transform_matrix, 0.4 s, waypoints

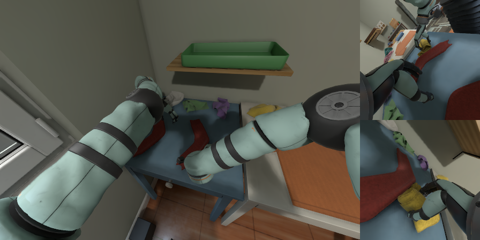R 512 24 764, 19 -5 -98, 94 -26 20, 43, tips 13 11 105, 18 68 106, 4 66 106. L 623 246 842, 0 -1 -100, 13 99 -1, 53, tips 13 -7 105, 18 -72 105, 3 -72 105. Base. Head 17 29. Camera 218 28 1259, 68 26 -68, 29 -96 -8
right matrix: 0.266 0.944 0.194 0.512 0.964 -0.261 -0.054 0.024 0.000 0.201 -0.980 0.764; gripper: 0.043; thumb: 0.013 0.011 0.105; index: 0.018 0.068 0.106; middle: 0.004 0.066 0.106
left matrix: -0.992 0.125 0.000 0.623 0.125 0.992 -0.007 0.246 0.000 -0.007 -1.000 0.842; gripper: 0.053; thumb: 0.013 -0.007 0.105; index: 0.018 -0.072 0.105; middle: 0.003 -0.072 0.105
base: 0.000 0.000 0.000
head: 0.300 0.500

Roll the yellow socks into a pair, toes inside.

right matrix: 0.267 0.963 0.031 0.516 0.964 -0.267 -0.006 0.022 0.002 0.031 -1.000 0.766; gripper: 0.030; thumb: 0.013 0.016 0.105; index: 0.018 0.059 0.106; middle: 0.004 0.059 0.106
left matrix: -0.992 0.125 -0.001 0.623 0.125 0.992 -0.007 0.246 0.000 -0.007 -1.000 0.842; index: 0.018 -0.071 0.105
